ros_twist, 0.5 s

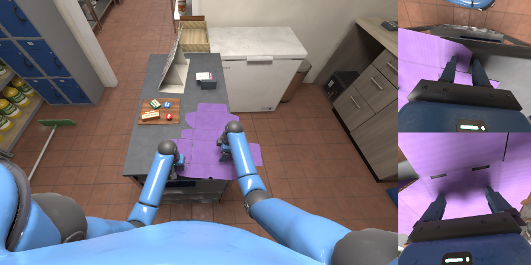R 525 -72 16, -1 14 -99, -100 -5 0, 93. L 409 147 17, 4 -9 -100, -4 100 -9, 38. Base. Camera 95 7 837, 55 6 -83, 10 -99 0

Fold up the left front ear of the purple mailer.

right_twist: {linear: {x: 0.000, y: 0.000, z: 0.000}, angular: {x: 0.00, y: 0.00, z: 0.00}}
right_gripper: {position: 0.094}
left_twist: {linear: {x: 0.002, y: -0.024, z: -0.007}, angular: {x: 0.00, y: 0.01, z: 0.00}}
left_gripper: {position: 0.038}
cmd_vel: {linear: {x: 0.000, y: 0.000}, angular: {z: 0.000}}
